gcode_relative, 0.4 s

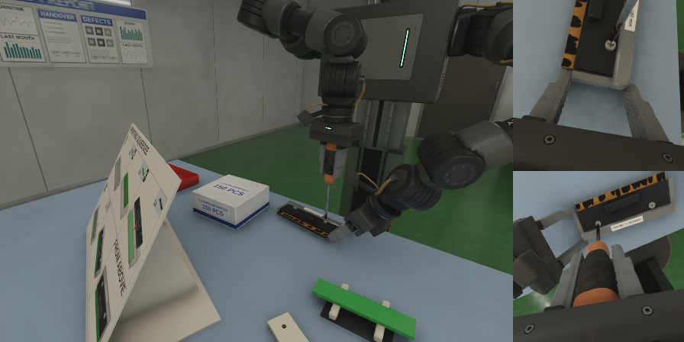R 460 23 165, 0 0 -100, -27 -96 0, 29. L 469 71 18, -10 -60 -79, -98 18 0, 58. Base. Camera 1035 232 392, -75 -56 -36, -60 80 0

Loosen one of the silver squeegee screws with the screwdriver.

T1 G91 G1 X-1.4 Y-0.1 Z0.5 A0.0 B-0.1 C-51.1 S0.3
T2 G91 G1 X0.0 Y0.0 Z0.0 A0.0 B0.0 C0.0 S47.7
